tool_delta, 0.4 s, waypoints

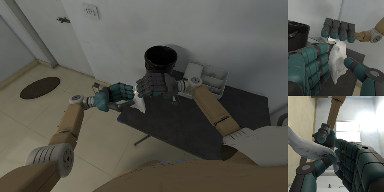R -7 500 402, -99 0 -11, 0 -100 1, 0, tips 0 -14 179, 43 6 185, 14 6 185, -14 6 185, -43 6 185. L -79 556 387, 99 -1 11, 10 -23 -97, 40, tips 0 35 180, 43 -32 183, 14 -32 183, -14 -32 183, -43 -32 183. Camera 1488, 0 81 59, 100 0 0

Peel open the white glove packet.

R500500500500501500501t500525487i500485493m500485493r500485493l500485493 L500500519500500500502t500501500i500500500m500500500r500500500l500500500
